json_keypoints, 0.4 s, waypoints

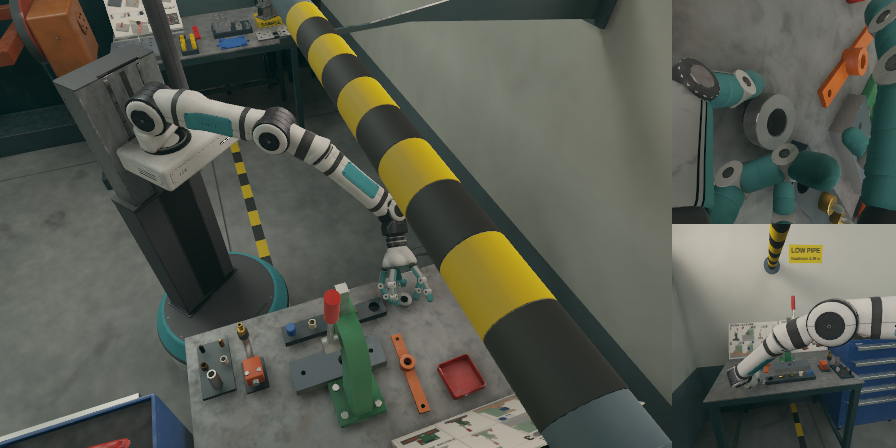R 841 67 33, 51 -60 -62, -60 -77 24, 73, tips 0 -37 147, 86 -28 147, 35 48 147, -22 30 147, 20 7 93. Base. Camera 1052 -583 1065, -38 56 -73, 84 53 -3
{"arm": {"points": [779.6, 138.2, 107.3, 868.8, 102.1, 21.9, 813.7, 31.1, 44.6], "thumb": [0.0, -36.9, 146.7], "index": [85.5, -27.8, 146.6], "middle": [35.0, 47.9, 146.7], "ring": [-21.9, 29.7, 146.8], "little": [19.7, 6.9, 92.9]}, "base": [0.0, 0.0, 0.000]}

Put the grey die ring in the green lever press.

{"arm": {"points": [779.9, 138.0, 107.1, 866.2, 98.0, 23.2, 817.5, 35.1, 43.1], "thumb": [0.0, -26.9, 146.7], "index": [85.5, -27.9, 146.7], "middle": [35.1, 48.3, 147.0], "ring": [-17.9, 24.7, 146.8], "little": [19.7, 6.9, 92.8]}, "base": [0.0, -0.3, 0.000]}
